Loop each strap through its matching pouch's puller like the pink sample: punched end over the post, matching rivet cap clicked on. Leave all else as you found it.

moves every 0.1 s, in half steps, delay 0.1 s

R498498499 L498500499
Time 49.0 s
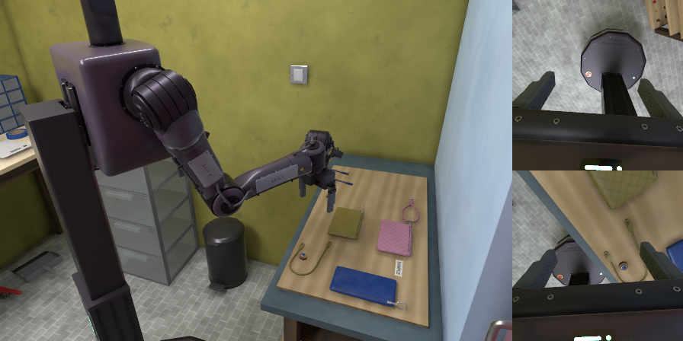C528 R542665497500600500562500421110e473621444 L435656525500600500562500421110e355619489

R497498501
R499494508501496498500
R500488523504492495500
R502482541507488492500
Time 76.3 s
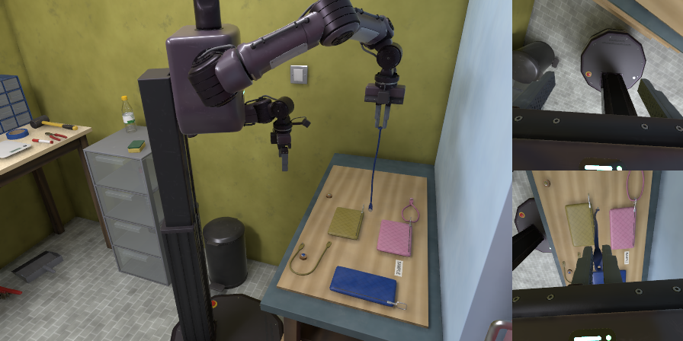C528 R594609517500600500592500461011e542523465 L519656554500600500504500400110e433619572

hold
hold
hold
hold
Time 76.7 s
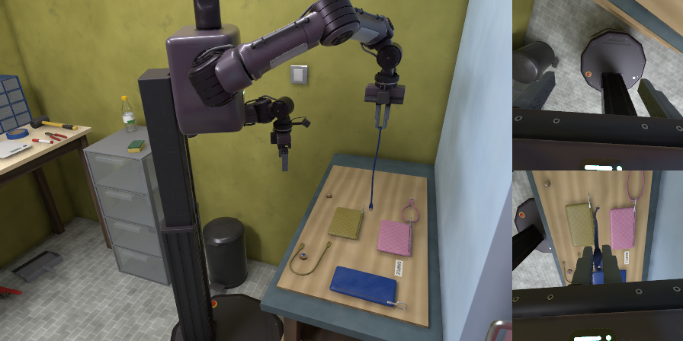C528 R594609517500600500592500461011e542523465 L519656554500600500504500400110e433619572

hold
hold
hold
hold
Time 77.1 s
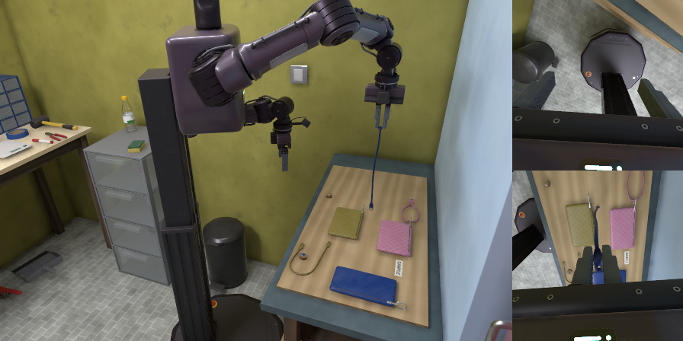C528 R594609517500600500592500462011e542523465 L519656554500600500504500400110e433619572

hold
hold
hold
hold
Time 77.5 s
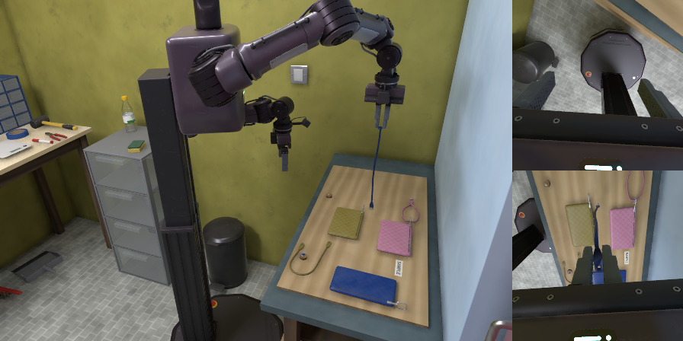C528 R594609517500600500592500461011e542523465 L519656554500600500504500400110e433619572

hold
R499498497
R500498494
R503498492
R506500489
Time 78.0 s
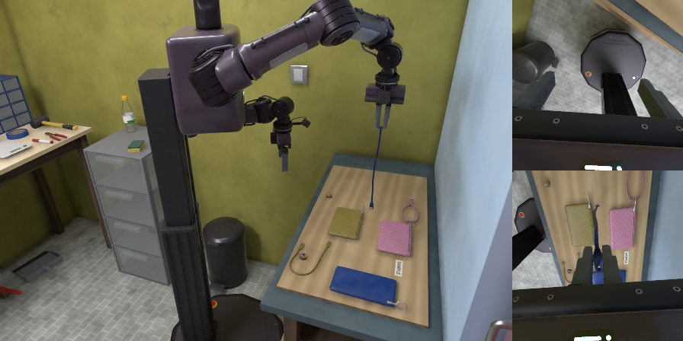C528 R595609517500600500592500462011e542523465 L519656554500600500504500400110e433619572

R509500486
R512500483
R515500482
R518500479
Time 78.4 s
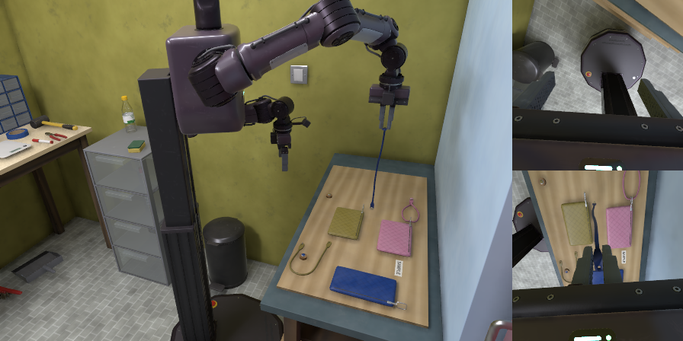C528 R598609514500600500592500461011e542523465 L519656554500600500504500400110e433619572

R521500476
R523502472
R525502471
R525500473
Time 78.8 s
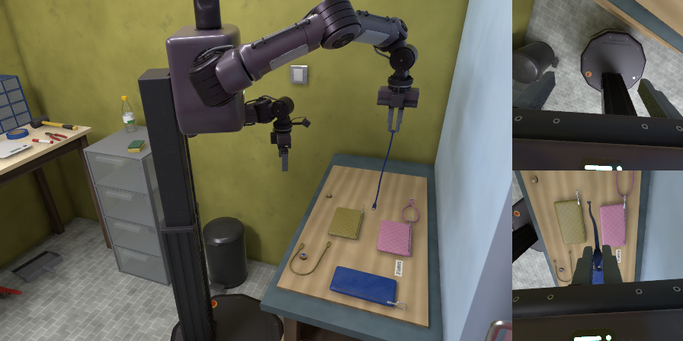C528 R603609508500600500592500462011e543525465 L519656554500600500504500400110e433619572

R521500476
R519500477
R516500480
R512500483
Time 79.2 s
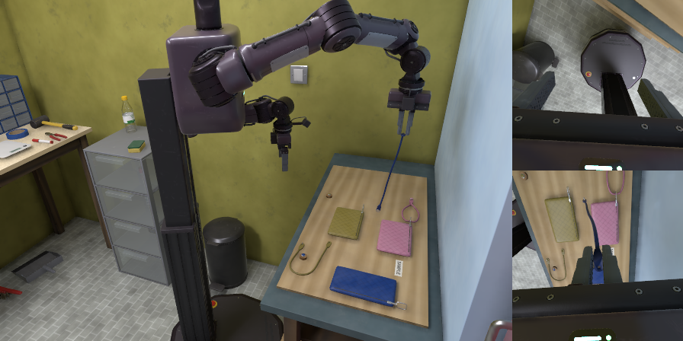C528 R609610503500600500592500462011e543527466 L519656554500600500504500400110e433619572

R509500486
R506500489
R503500492
R499502491
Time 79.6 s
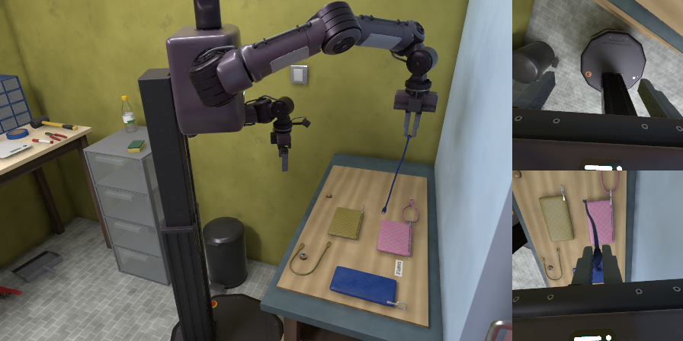C528 R612610501500600500592500462011e544528467 L519656554500600500504500400110e433619572

R495510483
R492522469
R487538453
R485548440
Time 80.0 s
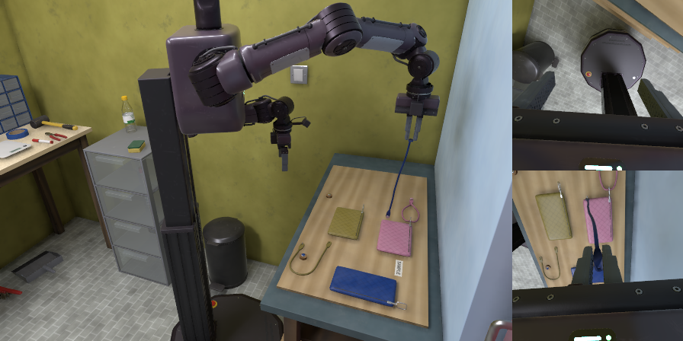C528 R611614496500600500592500462011e544529460 L519656554500600500504500400110e433619572

R485556433
R484560431
R482560430
R483560433e498538444
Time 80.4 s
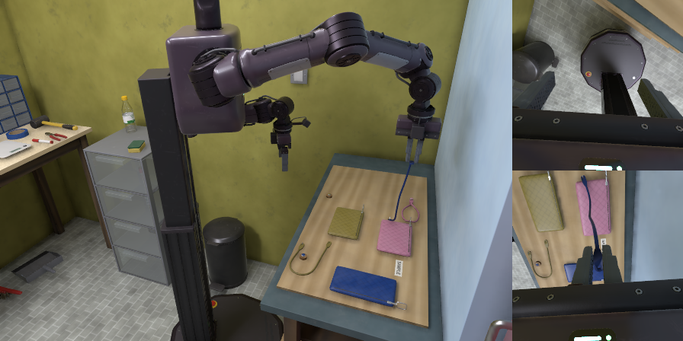C528 R608627481500600500592500461011e545533446 L519656554500600500504500400110e433619572

R483562433e498548446
R483564433e495542454
R485566435e494548458
R486566438
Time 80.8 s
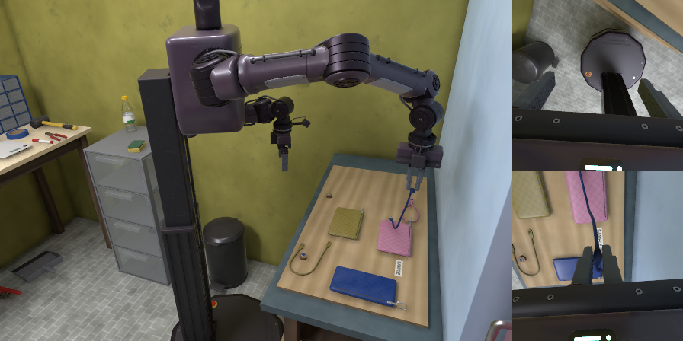C528 R605641466500600500592500462011e543543434 L519656554500600500504500400110e433619572

R486568438
R485568440
R483568441e492548474
R482568443
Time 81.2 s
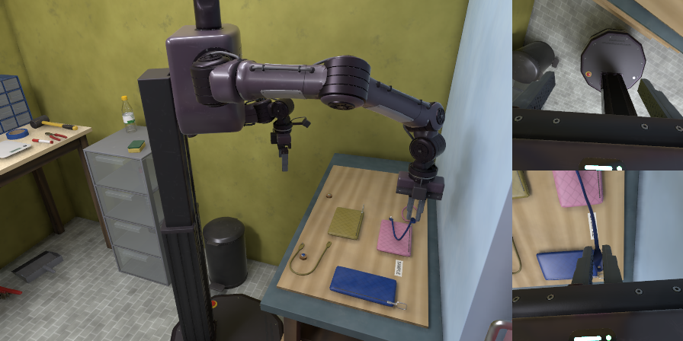C528 R603657452500600500592500462011e541553427 L519656554500600500504500400110e433619572

R479572444
R478572448
R475574451
R476572453e487552493
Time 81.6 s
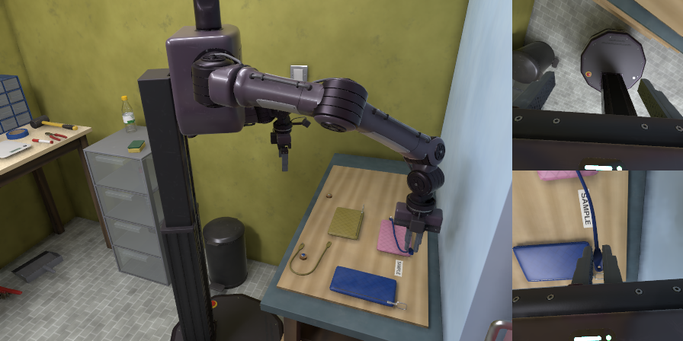C528 R599674440500600500592500462011e538562424 L519656554500600500504500400110e433619572

R477564458e487548495
R478550460
R484534467
R490522480
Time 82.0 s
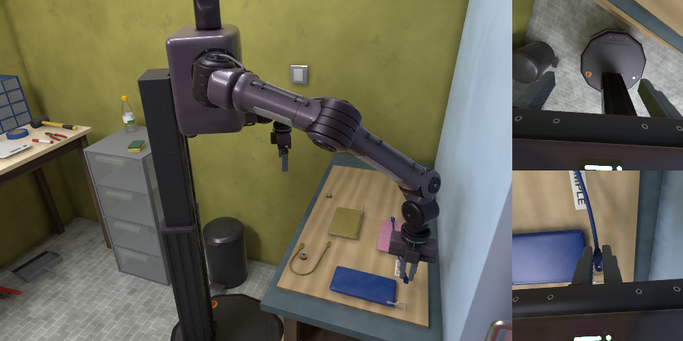C528 R594687430500600500592500462011e536570422 L519656554500600500504500400110e433619572

R494508492
hold
hold
hold
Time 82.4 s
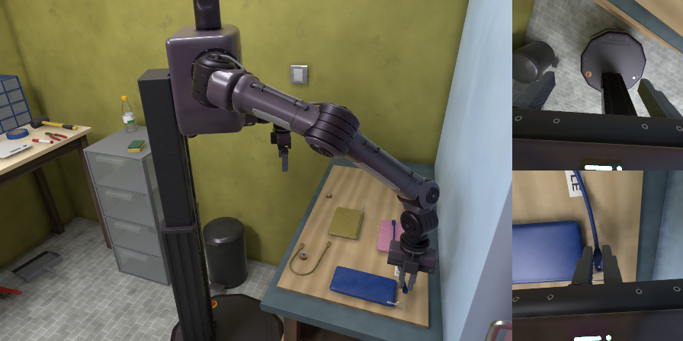C528 R594689428500600500592500461011e536571422 L519656554500600500504500400110e433619572

R497498501
hold
R494504498
R487512489
R485516482
R488514481
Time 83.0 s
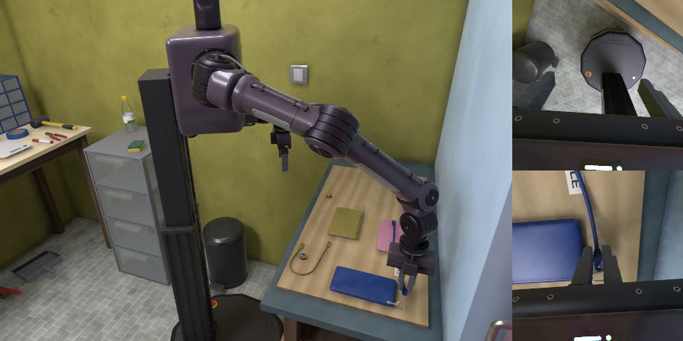C528 R592692426500600500592500461011e535573421 L519656554500600500504500400110e433619572

R489510483
R491506484
R490504486
R489502488
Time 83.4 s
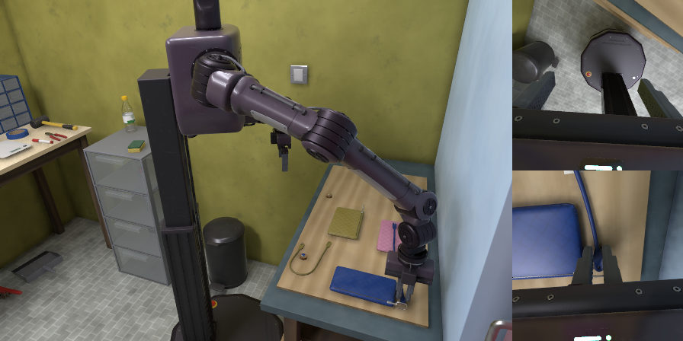C528 R590694422500600500592500461011e534574420 L519656554500600500504500400110e433619572

R489502488
R491504488
R494502494500500500510
R496500499500500500506
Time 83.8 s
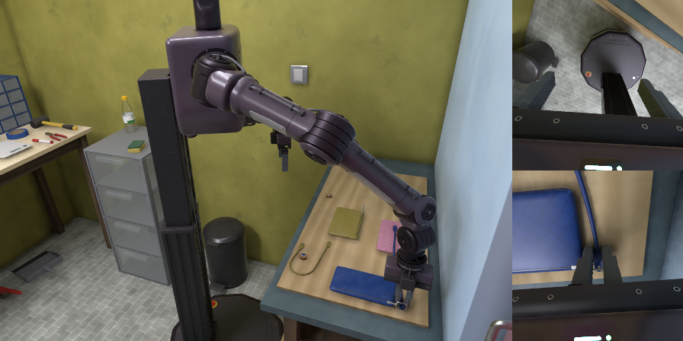C528 R589695419500600500592500461011e533575419 L519656554500600500504500400110e433619572

hold
hold
hold
hold
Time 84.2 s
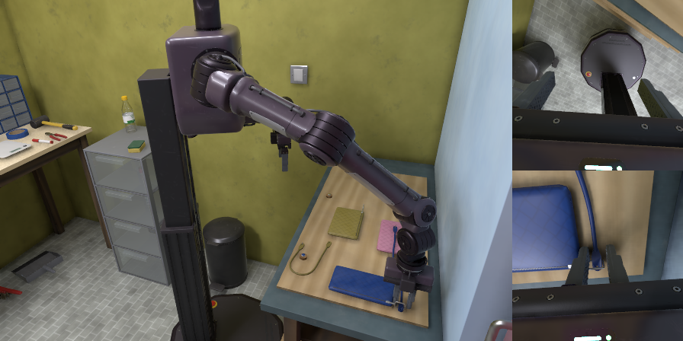C528 R589696419500600500592500461017e533575419 L519656554500600500504500400110e433619572

R497486503
R497470503
R495462496
R490466481
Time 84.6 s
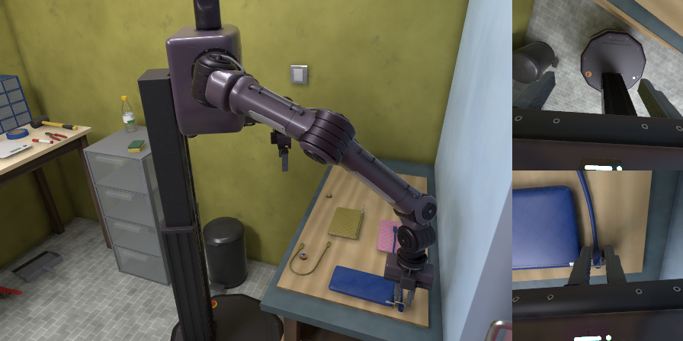C528 R589692419500600500592500461017e532571416 L519656554500600500504500400110e433619572

R487478472
R488490473
R490496481
hold
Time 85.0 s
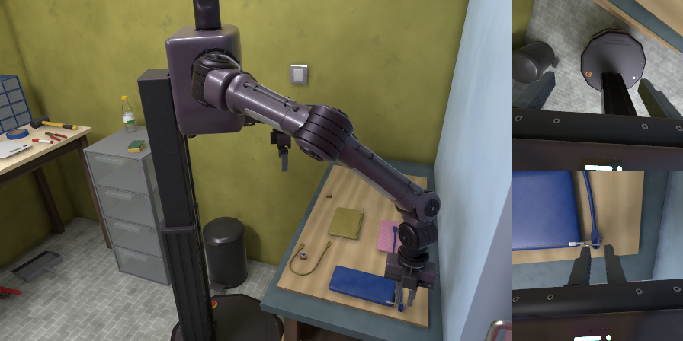C528 R587688413500600500592500461017e529569412 L519656554500600500504500400110e433619572

hold
hold
hold
hold
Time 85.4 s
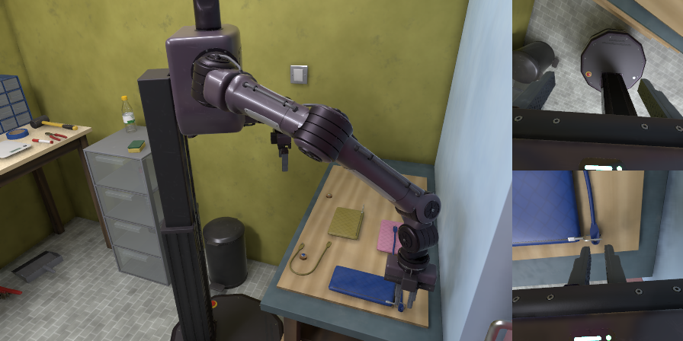C528 R586688412500600500592500461017e529569412 L519656554500600500504500400110e433619571

R497496503
hold
hold
hold
R497510503498502499500
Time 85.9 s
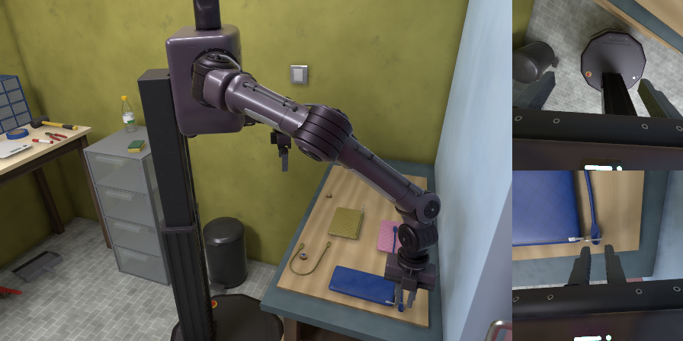C528 R586688413500600500592500461017e529569412 L519656554500600500504500400110e433619572

R494522504
R495524502500502500500
R497520501
R497518503
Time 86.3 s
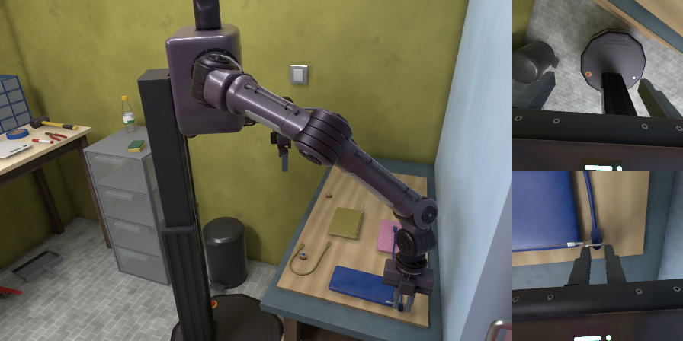C528 R586693413500600500592500460017e530572415 L519656554500600500504500400110e433619572

R497514501
hold
R497500503
R497498501500500500482
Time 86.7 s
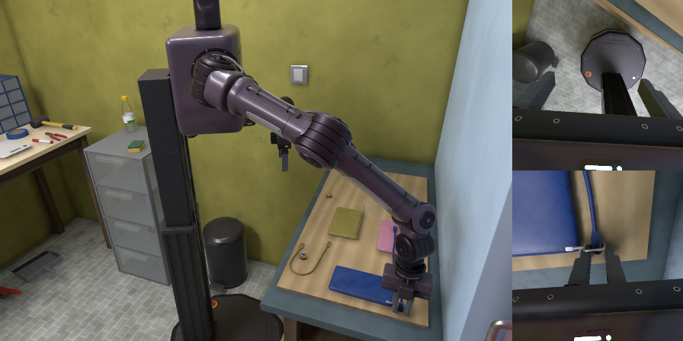C528 R586696413500600500592500460017e530574416 L519656554500600500504500400110e433619572

R497498501
hold
hold
hold
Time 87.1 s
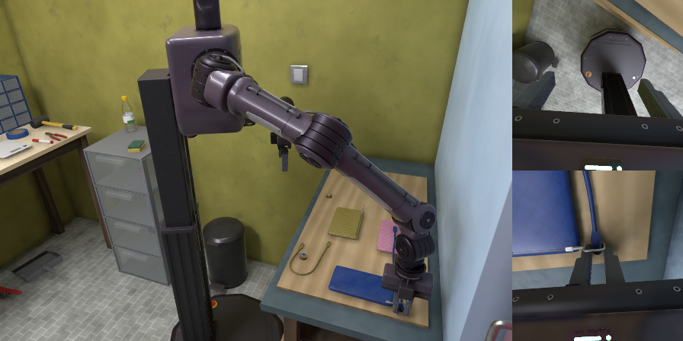C528 R586696413500600500592500460012e530574416 L519656554500600500504500400110e433619572

hold
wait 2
R488492485
R478488467
R470486460501496498500
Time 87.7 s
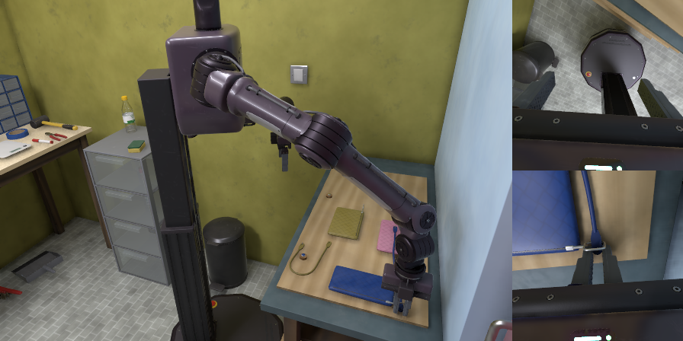C528 R585695410500600500592500460012e529573413 L519656554500600500504500400110e433619572

R463486460500490500500
R452482456500480500500
R443478452500474500500e455478452
R435476445500468500500e446482449
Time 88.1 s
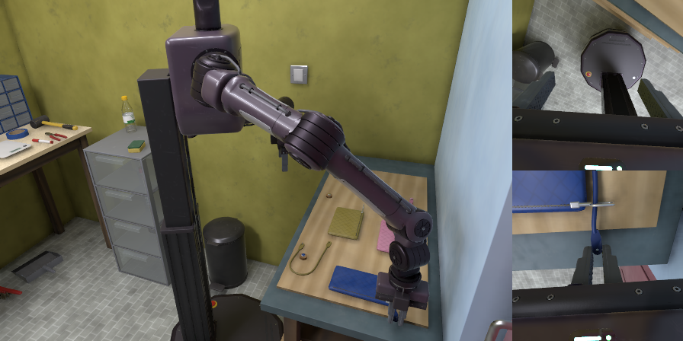C528 R576692400500600500596500471012e520568403 L519656554500600500504500400110e433619571

R430474441500462500500
R426474438500456500500
R428474439500452500500e439480462
R428474441500448500500
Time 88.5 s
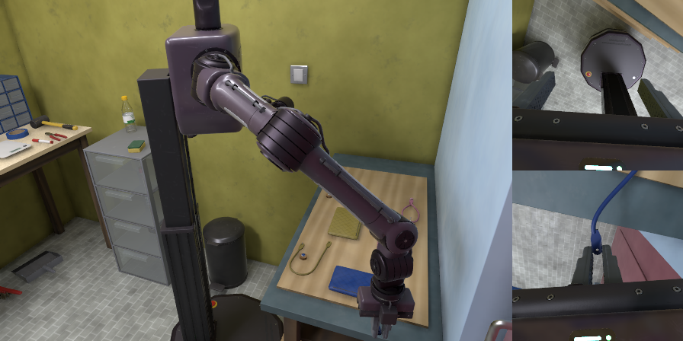C528 R561687386500600500600500501012e506562393 L519656554500600500504500400110e433619571

R432472446500446500500
R464468477500438500500
R497462514500428500500
R528458546500424500500
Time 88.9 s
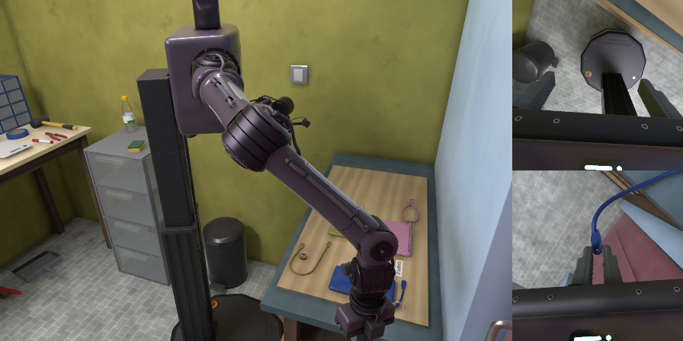C528 R551679379500600500586499551012e496558388 L519656553500600500504500400110e433619571

R544456562500424500500
R552456569500424500500
R551458567500424500500
R549458566500424500500
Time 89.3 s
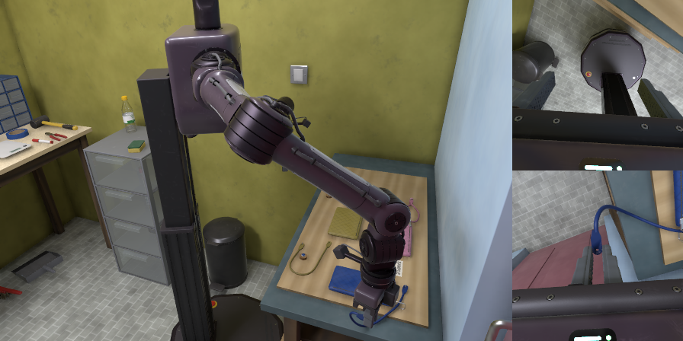C528 R560671391500600500550500587012e502555390 L519656554500600500504500400110e433619571

R548462568500424500500
R547474565500424500500
R548490563500424500500
R545508560500424500500
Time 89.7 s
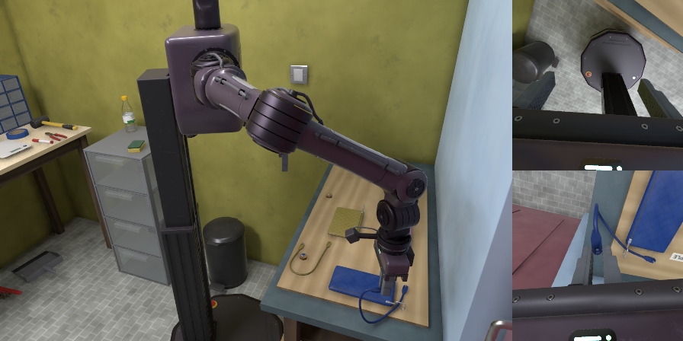C528 R571665405500600500493500600012e512553395 L519656554500600500504500400110e433619572

R543522560500424500500e554518540
R541532557501424498500e557520543
R540538556501424498500e560518551
R540538554501424498500e555526553
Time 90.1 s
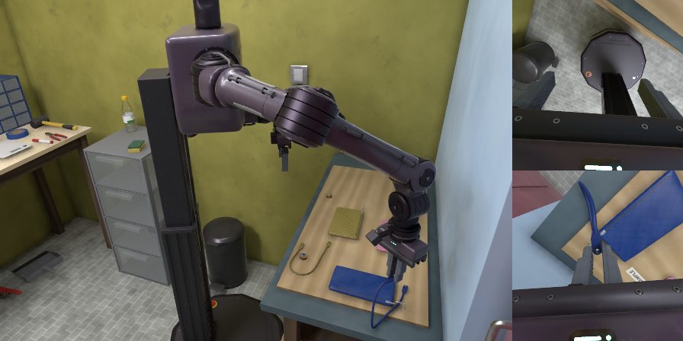C528 R581671418500600500438499579012e525557405 L519656554500600500504500400110e433619572

R538538554500426500500e550532558
R537536551500430500500e545532560
R534532548501438498500e536532555
R523524536499454497500e525524543
